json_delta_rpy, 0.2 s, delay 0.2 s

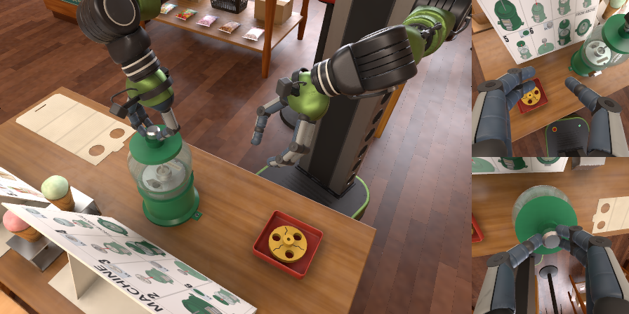R 671 -31 1043, 5 -17 -98, 31 -93 18, 18, tips 0 -18 143, 12 16 145, -12 18 146. L 556 178 1072, 61 -12 -79, -19 -98 0, 44, tips 0 31 145, 12 -30 147, -12 -30 147. Base. Camera 873 437 1502, -45 -49 -75, -74 68 0

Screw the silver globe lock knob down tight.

{"right": {"position": {"x": 0.6, "y": -0.7, "z": 0.0}, "rotation": {"roll": 0.1, "pitch": 0.0, "yaw": -24.6}, "grip": 0.03}}
